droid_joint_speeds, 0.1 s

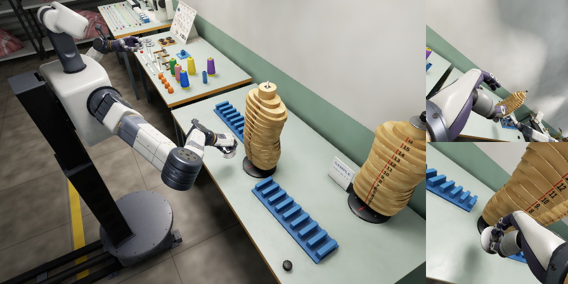R joints 39 85 -73 129 10 -57 96, 449 -376 148, 20 -3 -98, 93 -32 19, 15, tips 16 31 124, 24 60 125, 6 62 125, -10 43 56, -22 42 51. L joints -14 48 36 130 123 -50 42, 395 252 476, 0 -100 1, -100 0 -8, 44, tips 15 -17 125, 23 -76 126, 6 -77 125, -10 -40 66, -21 -39 59. Torso joints 686. Base. Camera -110 -998 998, 44 58 -69, 76 -65 -6

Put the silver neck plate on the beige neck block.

[0.07, 0.78, 0.13, 0.26, 0.03, 0.52, 0.23, 1.00, 0.000, 0.000, 0.000, 0.000, 0.000, 0.000, 0.000, 0.000, 0.000, 0.000, 0.000, 0.000, 0.000, 0.000, 0.000, 0.00, 0.00, 0.00, 0.00, 0.00, 0.00, 0.00, 0.54, 0.000, 0.000, 0.000, 0.000, 0.000, 0.000, 0.000, 0.000, 0.000, 0.000, 0.000, 0.000, 0.000, 0.000, 0.000, 0.000, 0.000, 0.000, 0.00]
